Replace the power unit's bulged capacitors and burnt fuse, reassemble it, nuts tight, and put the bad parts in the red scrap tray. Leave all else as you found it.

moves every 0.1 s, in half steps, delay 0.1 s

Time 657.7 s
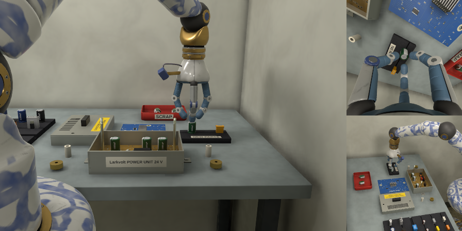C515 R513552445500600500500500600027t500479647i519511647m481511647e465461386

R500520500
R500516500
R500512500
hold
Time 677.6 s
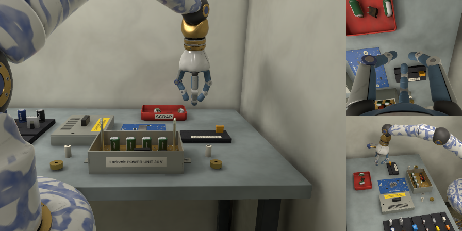C515 R517546467504598519580508440028t500473646i517510647m483510646e467469391

R545510433492570514500
R544514434491570512500
R543518437490568510500
R534524451491558508500
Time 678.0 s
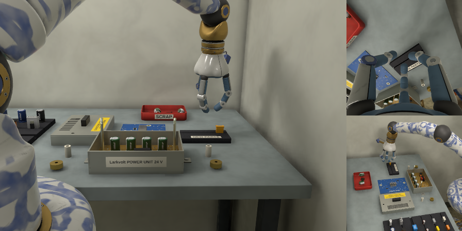C515 R527548452501599512537511408028t500473646i517510647m483510646e470467389

R524524468491544505500
R512516484495524503500
hold
hold
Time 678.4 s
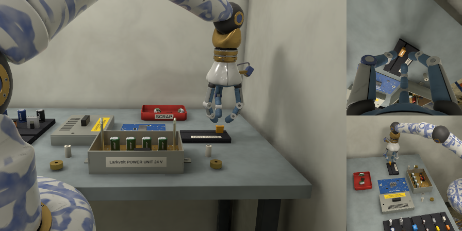C515 R532553444499600506503506400028t500473646i517510647m483510646e472470390

R498500501
Ri493496500m507496500
hold
hold
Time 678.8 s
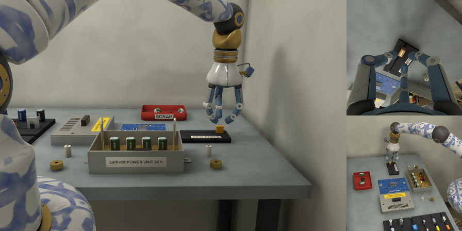C515 R532553444499600506503506400026t500473646i516509647m484509646e472470390

hold
Rm501500500
hold
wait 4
R500508500
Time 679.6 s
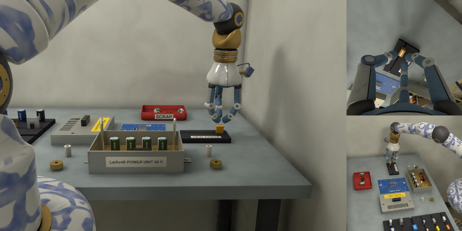C515 R532553444500600506504506400017t500473646i510506647m490506646e472470390

R501520502
R501526502
R501526502
R500520500
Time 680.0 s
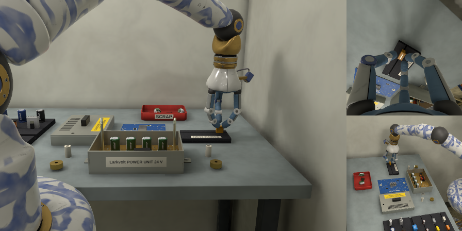C515 R532557444499600506504506400017t500473646i510506647m490506646e473472390

R502514499
hold
R500502500
hold
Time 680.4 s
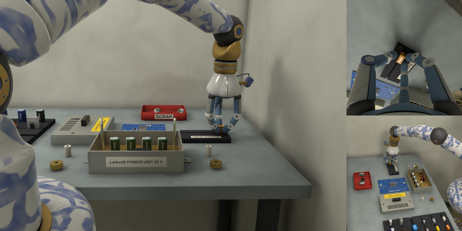C515 R533560444499600506504506400017t500473646i510506647m490506646e473473391

hold
Rt500510500i492496496m508495496
Rt500519496
Rt500521495
Rt500522491i495497497m505496497
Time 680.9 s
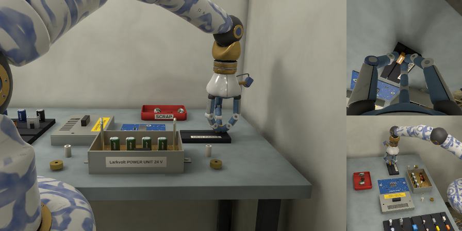C515 R532560444500600506504506400008t500480647i507504645m493504645e473473391

Rt500522491i492492495m509492495
Rt500523490i488487491m512487491
Rt500523489i488483489m512483490
Rt500523488i489480487m511480487
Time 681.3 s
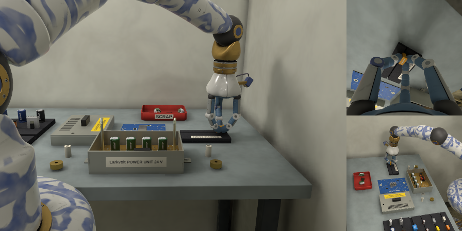C515 R532560445500600506504506400006t500487647i506508646m494508646e473473391

Ri490478487m510478487
Ri490478487m510478487
hold
hold
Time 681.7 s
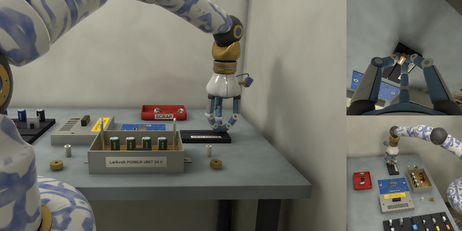C515 R532560445500600506504506400004t500485648i506504645m494504645e473473391

R501488497
R497474495
R482460485
R464454472
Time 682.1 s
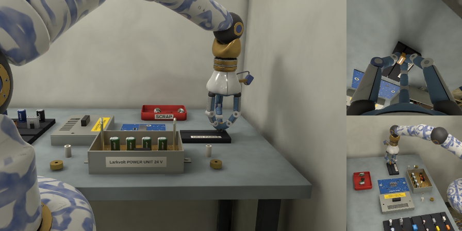C515 R532557444500600506504506400004t500484649i506503645m494503645e473471390

R444454458497500499500
R429458446
R422466438e428430458
R418472436497498502500e432438453
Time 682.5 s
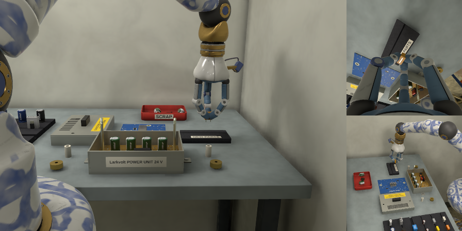C515 R521548435500600506504506400004t500484649i506503645m494503645e462457384

R416476437494498501500e441442444
R417480434e446444436
R417484434
R416488435496500500500
